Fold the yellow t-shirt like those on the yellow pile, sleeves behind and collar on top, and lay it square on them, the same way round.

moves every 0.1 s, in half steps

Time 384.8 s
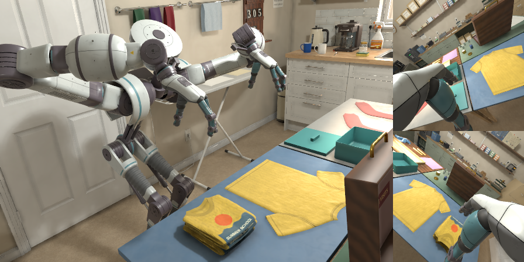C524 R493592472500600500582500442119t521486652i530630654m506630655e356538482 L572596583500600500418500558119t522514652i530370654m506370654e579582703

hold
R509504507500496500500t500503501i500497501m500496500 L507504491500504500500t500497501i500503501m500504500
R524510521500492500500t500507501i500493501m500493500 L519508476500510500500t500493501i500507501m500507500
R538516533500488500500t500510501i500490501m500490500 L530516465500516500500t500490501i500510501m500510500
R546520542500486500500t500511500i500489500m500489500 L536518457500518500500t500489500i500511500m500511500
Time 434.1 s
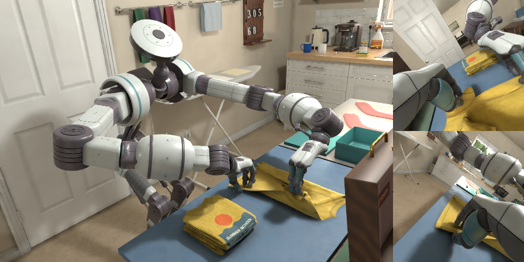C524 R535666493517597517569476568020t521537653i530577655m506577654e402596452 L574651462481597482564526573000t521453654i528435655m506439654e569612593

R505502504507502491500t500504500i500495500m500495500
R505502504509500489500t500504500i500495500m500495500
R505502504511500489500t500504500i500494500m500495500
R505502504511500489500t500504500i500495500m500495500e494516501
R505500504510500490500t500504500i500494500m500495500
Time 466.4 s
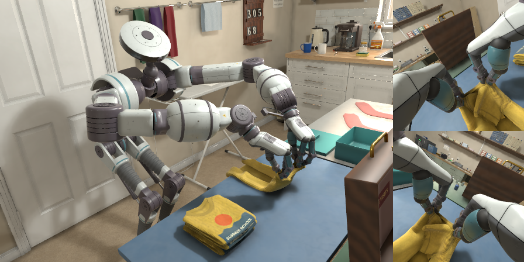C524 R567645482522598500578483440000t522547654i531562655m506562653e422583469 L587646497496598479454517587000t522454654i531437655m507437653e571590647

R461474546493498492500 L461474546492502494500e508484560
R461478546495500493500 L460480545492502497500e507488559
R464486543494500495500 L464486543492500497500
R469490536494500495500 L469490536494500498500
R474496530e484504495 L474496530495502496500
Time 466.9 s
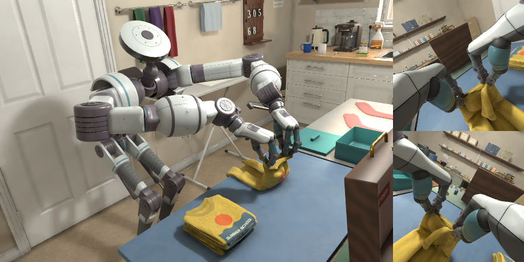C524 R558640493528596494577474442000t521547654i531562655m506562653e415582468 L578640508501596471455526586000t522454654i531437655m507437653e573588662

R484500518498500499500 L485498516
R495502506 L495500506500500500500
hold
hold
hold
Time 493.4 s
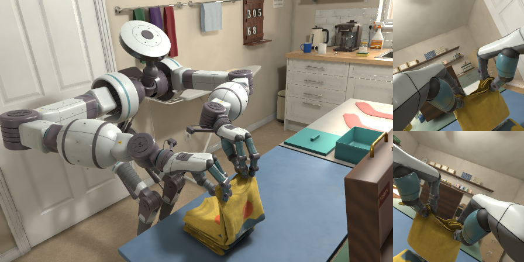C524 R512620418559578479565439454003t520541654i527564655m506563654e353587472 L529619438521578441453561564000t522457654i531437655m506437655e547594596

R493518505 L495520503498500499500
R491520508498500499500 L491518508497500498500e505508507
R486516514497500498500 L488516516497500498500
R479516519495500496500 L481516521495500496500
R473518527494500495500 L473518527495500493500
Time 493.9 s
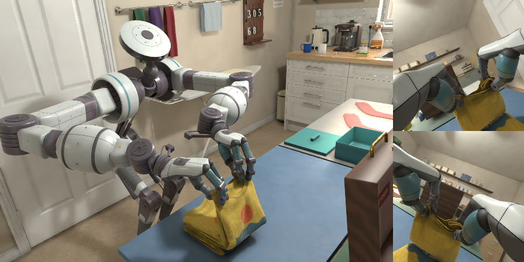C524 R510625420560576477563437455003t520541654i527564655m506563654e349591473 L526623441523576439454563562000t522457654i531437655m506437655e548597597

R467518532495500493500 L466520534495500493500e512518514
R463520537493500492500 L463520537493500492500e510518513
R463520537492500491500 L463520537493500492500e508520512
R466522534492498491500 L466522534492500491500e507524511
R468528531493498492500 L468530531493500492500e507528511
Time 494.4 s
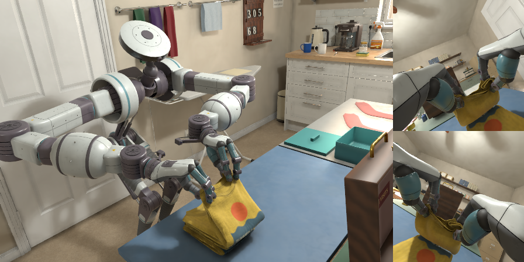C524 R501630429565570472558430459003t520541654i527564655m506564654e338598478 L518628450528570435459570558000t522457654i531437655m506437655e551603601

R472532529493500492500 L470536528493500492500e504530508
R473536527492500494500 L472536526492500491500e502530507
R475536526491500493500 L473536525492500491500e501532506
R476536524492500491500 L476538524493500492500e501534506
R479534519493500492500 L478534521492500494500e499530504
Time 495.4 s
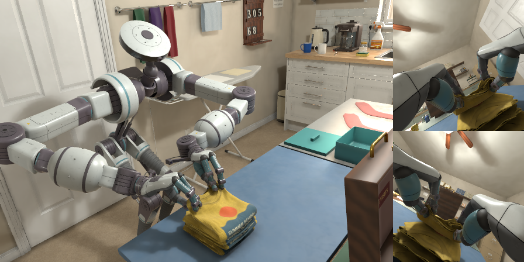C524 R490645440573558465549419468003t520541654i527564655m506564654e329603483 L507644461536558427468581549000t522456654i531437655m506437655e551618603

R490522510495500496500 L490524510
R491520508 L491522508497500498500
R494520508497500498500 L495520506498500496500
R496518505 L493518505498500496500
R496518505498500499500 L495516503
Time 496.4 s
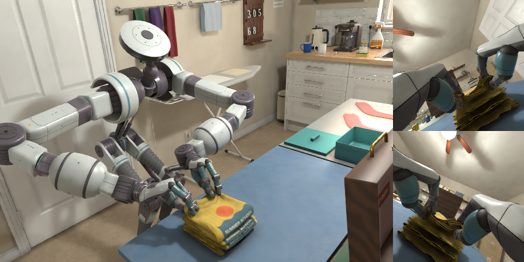C524 R488651442576554463546416472002t521542654i527565655m506565655e329603483 L504651463538554425471584546000t522456654i531437655m506437655e550623603

L501502498
hold
hold
L502504497
hold
hold
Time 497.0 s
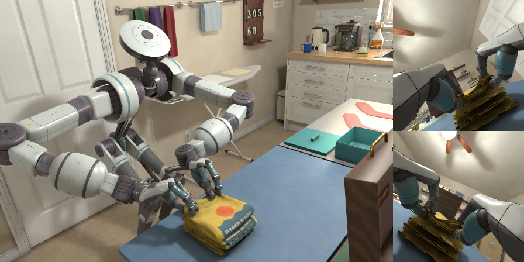C524 R488651442576554463546416472002t521542654i527565655m506565655e329603483 L505652463538554425471584546000t522456654i531437655m506437655e550623603

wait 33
R502502497t504530489i502480491m500490495 L502498497t503468487i497520491m500509495
R504496495t502517494i502492496m500499498 L502494497t502481492i498507496m500500497
R504492495500500500500t501498499i502513501m500513500 L502492497t500502498i499488500m500485500
R504492498t500488500i500518501m500521500 L502494497t500514500i499479500m500477501
R504492498t500485500i500520499m500520499 L502494497t500518500i499479500m500481500
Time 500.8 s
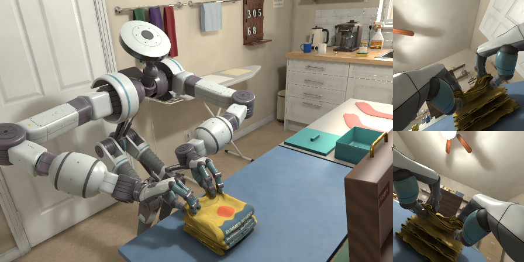C524 R488650442575554463546416472014t522541653i530575656m506576655e329603483 L505651462538554425471584546011t521458652i530428655m506424655e550623603

Rt500486501m500512500 L501494498i499484500m500488500
R501498498t500488500i500506499m500504500 L500498497t500509500i500494499m500496499
R501500498t500490500i500501500 L501500496t500506501m500499500
R502500497t499491500m500499500 L501498496t500505501i500501500
R504500498t499492501 L502498497m500501500
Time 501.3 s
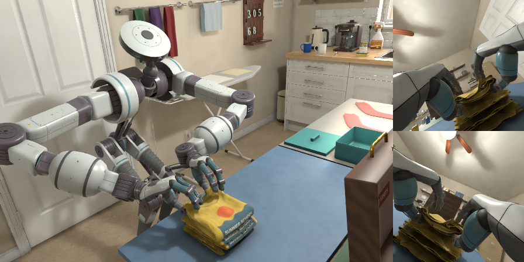C524 R489648441575554463546416472037t522529652i530587654m506587654e329603483 L505649462538554425471584546038t521471653i530413654m506413654e550622603

R503500500 L502498497
R501500498 L502498497e500492497
R501500498t500496501 L502498497
L501498498
R499502502t499498501 L498500503t500498500
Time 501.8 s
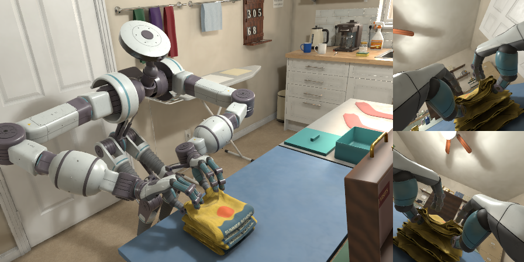C524 R489648441575554463546416472040t522526653i530587654m506586654e330603483 L506648461538554425471584546039t521473653i530414655m506414654e550621603

R493502505 L493500505
R490502510t499499501 L490500510
R487502510 L489500511
R484502513 L486500514t500499500
R483502515t500498500 L485500516e502498501
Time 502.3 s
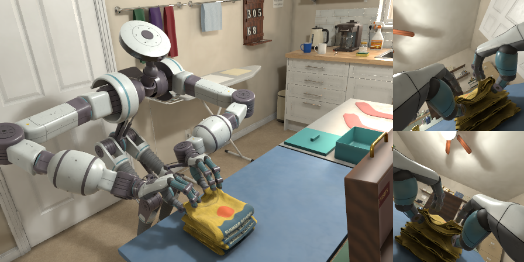C524 R487648443575554463546416472038t521529654i530587654m506586654e327603484 L504648463538554425471584546037t522471653i530414655m506414654e550622604

R482502516 L484500518e503498502
R482500516 L482500519e503500502
R479500517 L482502519e503504505
R481500518 L484500520e500502503
R481500518t501498500 L482500519e500502503
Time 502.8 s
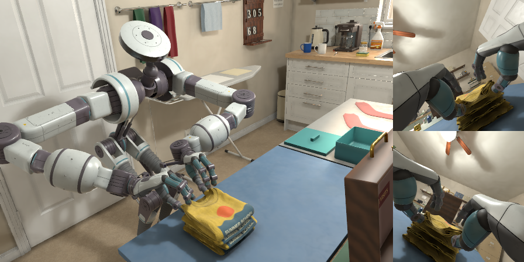C524 R482648448575554463546416472038t521528654i530587654m506586654e322604488 L499648469538554425471584546037t522471653i530414655m506414654e551622604

R482500516t501500500 L484500518e502502501
R482500516t500502499 L484502518e502504501
R483500515t500502500 L484502518e502502501
R484500513t500502500 L488500516
R486500514 L489500514
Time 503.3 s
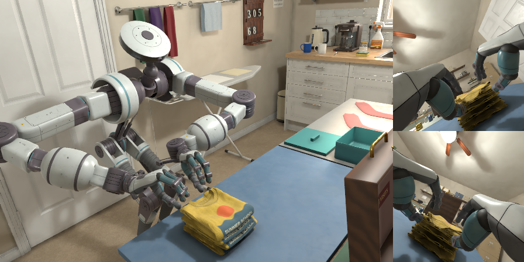C524 R478648452575554462546416472037t521529653i530587654m506586654e317605492 L495648473538554425471584546037t522471653i530414655m506414654e551623605

R489500511 L490500510
R491500508 L491500508
hold
R499502502
hold
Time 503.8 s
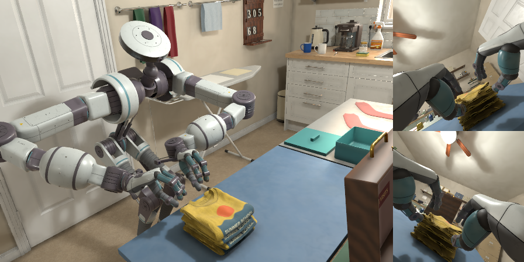C524 R476648454575554463546416472037t522530653i530587654m506586654e315605494 L493648475538554425471584546037t522471653i530414655m506414654e551624605

hold
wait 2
L499500502
L498498503
hold
hold
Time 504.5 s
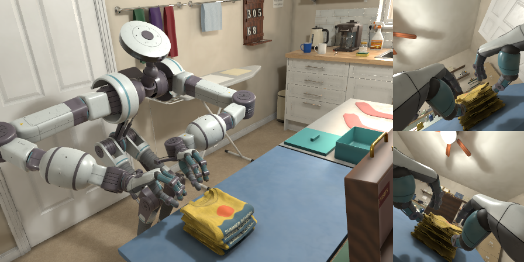C524 R476648454575554463546416472037t522530653i530587654m506586654e315605494 L493648476538554425471584546037t522471653i530414655m506414654e551624605

hold
R500494500502500504500t500496500i500503500m500504500 L500496500502500501500t500503500i500496500m500496500
R499488502502498507500t500493500i500507500m500507500 L499490502506502502500t500507500i500493500m500493500
R496482502504498508500t500490500i500510500m500510500 L498482503508502503500t500510500i500490500m500490500e504476501
R495482503504500508500t500489500i500511500m500511500 L496480505509500505500t500511500i500489500m500489500
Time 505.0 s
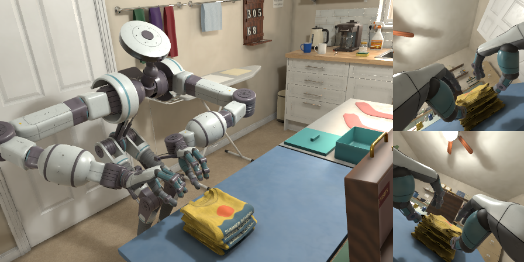C524 R475646454573558464550419470052t521522653i530595654m506595654e313605495 L493646476536558427470582549052t521478653i530406655m506405654e551621605

R495480503504500511500t500488500i500511500m500511500e487504513 L496478505511500506500t500512500i500489500m500489500
R495480503504500511500t500488500i500511500m500511500 L496478505512502504500t500512500i500489500m500489500
R494474501504498511500t500488500i500511500m500511500 L499476504512502504500t500512500i500489500m500489500
R493472502504498511500t500488500i500511500m500511500 L498474506512502504500t500512500i500489500m500489500e506470502
R492470501506498512500t500489500i500511500m500511500e491484508 L499470507512502504500t500511500i500489500m500489500e508466503
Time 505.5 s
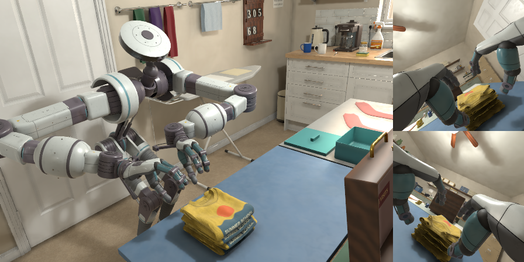C524 R473640455567566467558425468088t521504654i530612655m506612654e310604498 L492640478533566433468575558088t521496653i530388655m506388654e553615606

R492468501506498512500t500489500i500511500m500511500e492482507 L499468507513502506500t500511500i500489500m500488500e508464503
R493466499506498512500t500489500i500511500m500512500e493478505 L499468507512502507500t500511500i500489500m500488500e508468506
R494466498504500514500t500489499m500512500e498474503 L502464507512502507500t500511499i500492500m500489500e506464505
R492464497504500514500t500491498i500505500m500509500e498472503 L504464508513502506500t500509498i500494499m500491500e505460504
R492464497506498512500i500505499e498472503 L504464508513500506500i500495499
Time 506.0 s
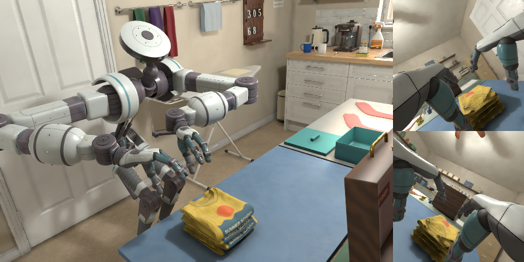C524 R471632454559575471567434465119t521488652i530626654m506629655e309598499 L492632480528575440465566567119t521512652i530374655m506371655e555606607

R491462495506498512500m500502500e498474503 L504460508513502506500
R491462493507500513500e499476502 L505460507513502506500
R491462493506500515500e500482500 L507460508515502507500
R492460491506498515500e505492497 L507462508515502507500
R492458491506498512500e507502495 L509460507513502506500
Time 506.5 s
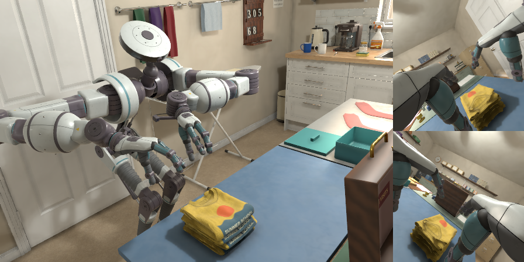C524 R468622453550583476575445463119t521486652i530629654m506630655e309593499 L493623482523583450463555575119t521514652i530370654m506370655e556596609

R492462491506498512500e509510492 L509462507512502504500
R490464490506500512500e510514490 L512460507512500504500
R492464488506500512500e513516487 L512462507512500507500
R493466489504498511500e517516485 L511466506511502506500
R493468489504498511500e514516486 L511466506511502506500
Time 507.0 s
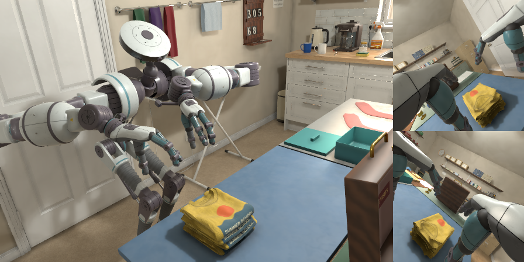C524 R466613451541589481580455461119t521486652i530629654m506630655e312596496 L496613485519589458462546580119t521514651i530370654m506370655e557587611

R493472489504500511500e518514484 L509470505510502503500
R493472489504500511500 L509470505510500503500
R495474491504500508500 L506476505509502505500
R496478492502500507500 L506478505508502503500
R498488496 L505486504
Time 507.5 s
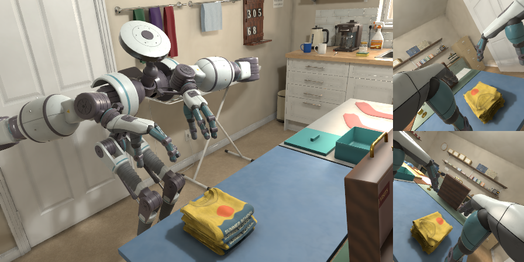C524 R464607449534593484584462460119t521486652i530629654m506630655e315598493 L497607486516593465462538584119t521514651i530370654m506370655e557582613

R498496499500500503500 L502494501502500501500
hold
hold
L500502500
hold
L502502501
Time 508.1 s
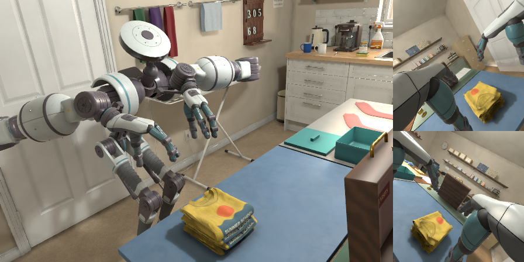C524 R464607448534593484584463460119t521486652i530629654m506630655e316598492 L498607486515593466462537584119t521514651i530370654m506370655e557582613

L503502500
hold
hold
hold
hold
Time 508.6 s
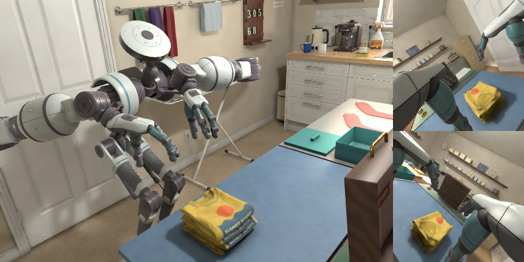C524 R464607448534593484584463460119t521486652i530629654m506630655e316598492 L498607486515593466462538584119t521514651i530370654m506370655e557582613

hold
hold
hold
hold
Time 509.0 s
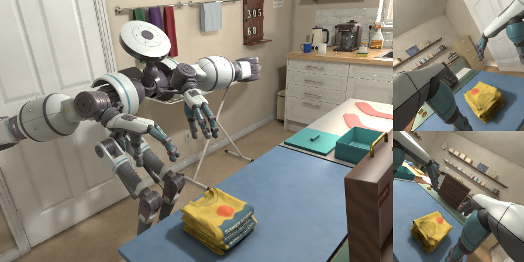C524 R464607448534593484584463460119t521486652i530629654m506630655e316598492 L498607486515593466462538584119t521514651i530370654m506370655e557582613

hold
hold
hold
hold
hold
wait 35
done
